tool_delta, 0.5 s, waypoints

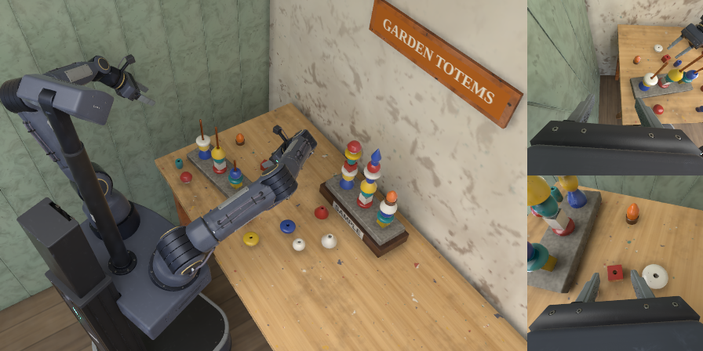R 23 1365 1236, -52 78 34, 55 0 83, 56. L -425 1152 1360, 58 76 29, 45 0 -90, 74. Base. Camera 1428, 0 76 65, 100 0 0

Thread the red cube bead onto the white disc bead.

R488500535502501497500 L500500500 B500500500
